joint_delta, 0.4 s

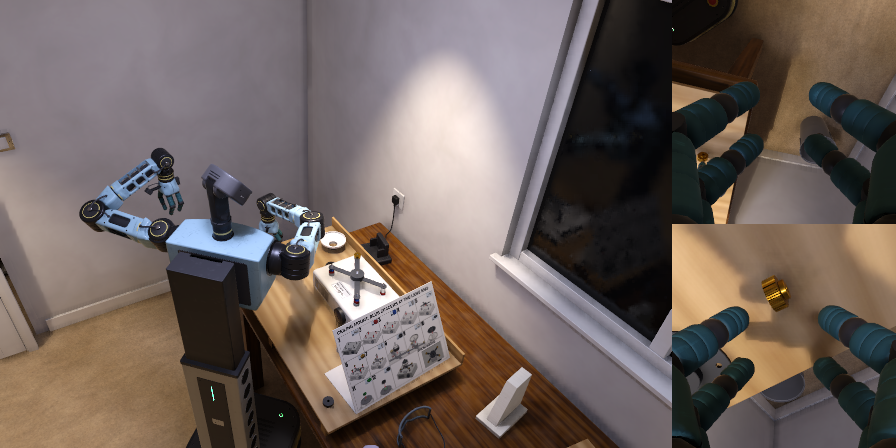R joints 80 0 -96 60 84 -80 -42, 506 44 155, -1 0 -100, -24 97 0, 39, tips 18 -28 131, 19 28 131, -19 27 131, -19 -28 131. L joints 116 92 -88 125 -74 113 96, 331 373 399, 0 0 -100, 49 87 0, 28, tips 19 22 131, 19 -22 131, -19 -21 131, -19 21 131. Torso joints 758. Base. Camera -1129 -682 1607, 77 20 -60, 27 -96 3

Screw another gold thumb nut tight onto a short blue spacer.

R497501497502494508502501t500500500i500500500m500500500r500500500 L500500500499500500499501t500500500i500499500m500500500r500500500 B500500500
